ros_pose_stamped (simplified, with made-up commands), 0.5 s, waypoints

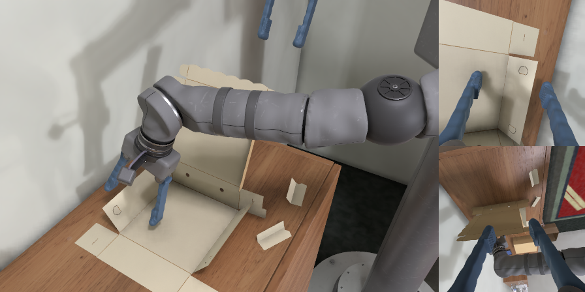R 446 -117 1121, 32 34 -88, -73 68 0, 60. L 779 18 855, 35 -10 -93, 69 -64 33, 103. Camera 712 566 1426, -15 -76 -63, -98 20 0
right_pose: {position: {x: 0.4456, y: -0.1171, z: 1.1212}, orientation: {x: -0.389, y: 0.889, z: 0.095, w: 0.223}}
right_gripper: {position: 0.0600}
left_pose: {position: {x: 0.7791, y: 0.0178, z: 0.8555}, orientation: {x: 0.895, y: 0.405, z: 0.141, w: 0.119}}
left_gripper: {position: 0.1028}

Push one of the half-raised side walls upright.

right_pose: {position: {x: 0.4456, y: -0.1171, z: 1.1211}, orientation: {x: -0.390, y: 0.888, z: 0.096, w: 0.224}}
left_pose: {position: {x: 0.7788, y: 0.0175, z: 0.8267}, orientation: {x: 0.895, y: 0.405, z: 0.144, w: 0.117}}
left_gripper: {position: 0.0988}
